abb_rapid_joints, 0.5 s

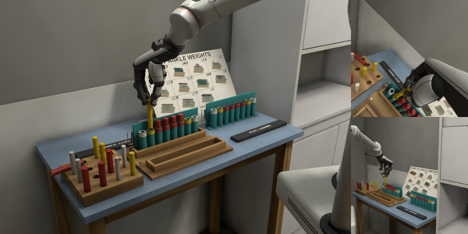R joints -51 12 102 -24 33 14, 475 494 1000, 2 1 -100, 78 63 3, 5, tips 21 53 176, 34 80 178, 9 79 177, -15 61 79, -31 59 72. Torso joints 463. Base. Camera -548 593 1357, 91 -16 -38, -18 -98 -1
MoveAbsJ [-50.7,12.0,102.3,-23.9,33.2,14.2], vmax, fine, tool0;
g_MoveTo 5.0;
Set_thumb [21.4,53.2,176.1];
Set_index [33.8,79.9,178.1];
Set_middle [9.1,79.0,177.4];
Set_ring [-14.6,60.7,79.4];
Set_little [-31.2,59.4,72.3];
Set_torso [462.9];
Set_base [0.0,0.0,0.0];

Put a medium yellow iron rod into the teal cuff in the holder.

MoveAbsJ [-50.1,15.5,104.4,-23.0,27.5,16.8], vmax, fine, tool0;
g_MoveTo 0.0;
Set_thumb [22.5,61.4,173.7];
Set_index [32.3,73.9,176.1];
Set_middle [8.9,75.3,176.3];
Set_ring [-15.0,61.2,79.1];
Set_little [-30.5,59.3,72.3];
Set_base [-0.1,-0.1,0.0];
